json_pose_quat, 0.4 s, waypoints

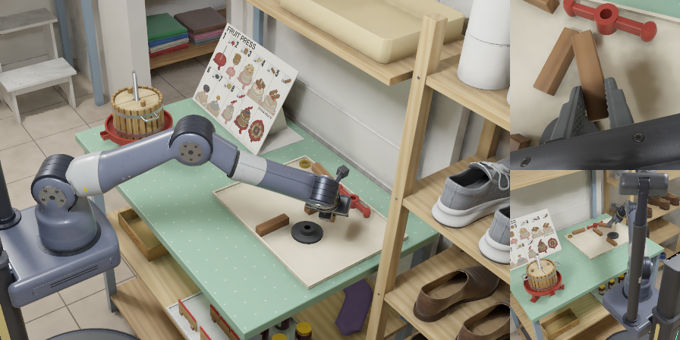R 692 -312 920, 54 38 -75, 60 -80 2, 24. Base. Camera -313 -1351 2093, 47 66 -59, 82 -57 2
{"arm": {"position": [0.692, -0.312, 0.920], "rotation": [0.101, -0.888, -0.298, -0.336], "gripper": 0.024}, "base": [0.000, 0.000, 0.000]}

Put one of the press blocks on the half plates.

{"arm": {"position": [0.651, -0.185, 0.979], "rotation": [0.139, -0.847, -0.402, -0.320], "gripper": 0.000}}
